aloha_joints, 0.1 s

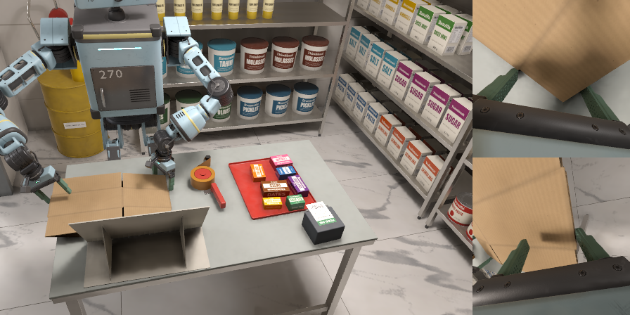R joints 69 52 -81 81 -83 60 -158, 481 -288 70, 3 42 -91, -1 -91 -42, 81. L joints 84 28 -114 96 69 -57 16, 403 118 15, 4 -7 -100, -87 -49 0, 110. Torso joints 510. Base. Camera 1660 59 1124, -75 23 -61, 24 97 6
[1.458, 0.489, -1.987, 1.675, 1.206, -0.991, 0.279, 1.00, 1.206, 0.906, -1.421, 1.415, -1.440, 1.046, -2.765, 0.74, 0.510, 0.000, 0.000, 0.000]

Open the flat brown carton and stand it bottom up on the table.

[1.454, 0.487, -1.991, 1.676, 1.186, -0.987, 0.295, 1.00, 1.262, 0.922, -1.407, 1.508, -1.446, 1.096, -2.668, 0.73, 0.510, 0.000, 0.000, 0.000]
